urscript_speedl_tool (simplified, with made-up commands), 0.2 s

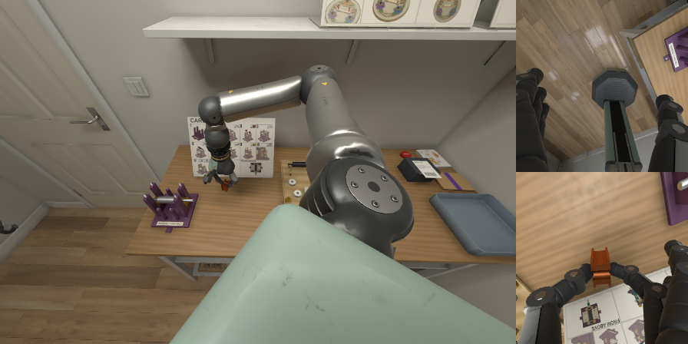R -131 544 427, -4 100 1, -93 -4 36, 15, tips 0 -18 144, 23 78 145, 0 14 146, -23 84 143. L -549 331 85, 0 100 0, 59 0 81, 126, tips 0 76 145, 23 -74 147, 0 -74 147, -23 -74 147. Base. Head -54 48. Camera 703, 0 75 67, 100 0 0

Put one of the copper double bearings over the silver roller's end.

right: speedl(in_tool([0.120, 0.239, -0.096, -0.04, 0.00, -0.31]), a=5)
right: rq_move(254)
right: set_thumb([0.000, 0.000, 0.000])
right: set_index([0.000, 0.000, 0.000])
right: set_middle([0.000, 0.000, 0.000])
right: set_ring([0.000, 0.000, 0.000])
left: speedl(in_tool([0.000, 0.000, 0.000, 0.00, 0.00, 0.00]), a=5)
left: rq_move(0)
left: set_thumb([0.000, 0.000, 0.000])
left: set_index([0.000, 0.000, 0.000])
left: set_middle([0.000, 0.000, 0.000])
left: set_ring([0.000, 0.000, 0.000])
set_base([0.000, 0.000, 0.00])
set_head([0.00, 0.00])
